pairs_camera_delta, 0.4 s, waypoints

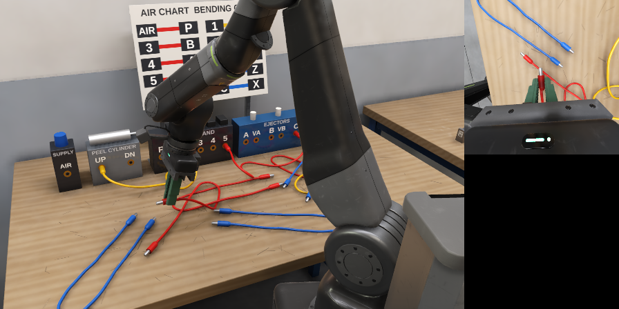R -141 98 944, -25 90 37, -39 -44 81, 12. Base. Camera 642, 2 -88 -48

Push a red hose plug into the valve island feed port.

position x=-20 y=-55 z=+100 rotation rx=-0.1 ry=+37.5 rz=+20.0 grip=-12 | base forward=+0 left=+0 turn_left=+0.0
